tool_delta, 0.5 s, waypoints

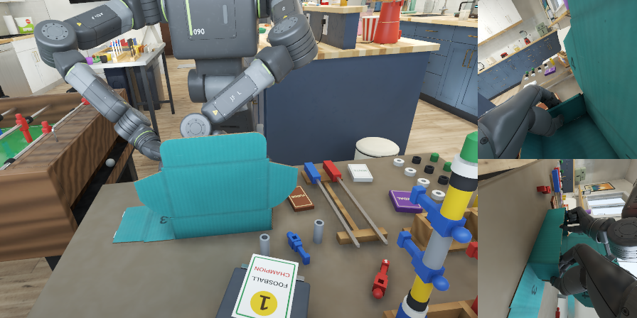R -176 396 555, 5 68 -73, 98 -16 -8, 0, tips 15 37 124, 23 50 125, 6 51 126, -10 42 56, -22 41 51. L 36 404 543, 23 95 -22, -97 22 -5, 5, tips 16 -41 122, 24 -62 125, 6 -60 125, -10 -44 56, -22 -42 51. Base. Camera 450, -3 48 87, 100 5 0

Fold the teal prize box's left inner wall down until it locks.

R504501509501503500500t501514495i499496498m499491496r500500499l500500499 L499500503500500501495t501492497i499506498m500506498r500500500l501501500 B500500499
